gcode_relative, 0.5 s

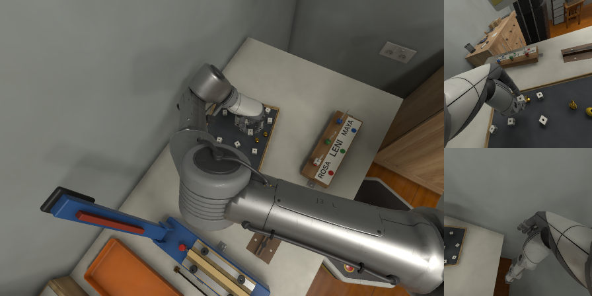R 623 -40 461, 0 0 -100, 100 0 0, 104, tips 9 -10 133, 25 112 135, 7 113 135, -11 113 131. L 569 240 86, -9 10 -99, 69 73 1, 4, tips 16 -35 134, 17 -63 136, 7 -48 71, -11 -45 63. Camera 331 442 778, 34 -12 -93, -63 -77 -13

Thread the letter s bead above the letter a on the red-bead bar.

T1 G91 G1 X-0.1 Y-0.1 Z0.0
T2 G91 G1 X-94.1 Y-38.9 Z42.8 A0.2 B0.0 C-11.1 S0.0
